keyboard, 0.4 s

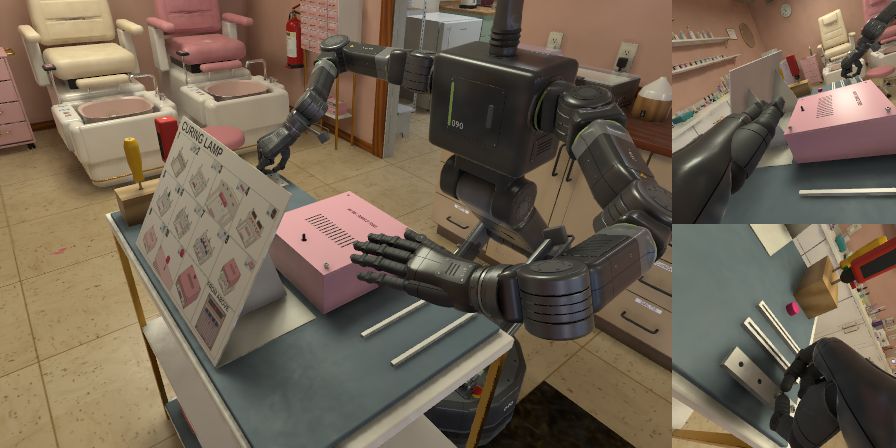R -178 550 1158, -22 95 22, -79 -5 -61, 0, tips 18 35 106, 19 54 107, 6 44 65, -10 41 58, -21 41 53. L 128 429 512, -19 85 49, 80 42 -43, 30, tips 55 -104 74, 27 -144 97, 4 -154 102, -18 -145 98, -40 -122 85. Base. Camera 577, 1 53 85, 100 -2 0

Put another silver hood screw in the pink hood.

R> d6 r50 s37 middle 0 1 -1
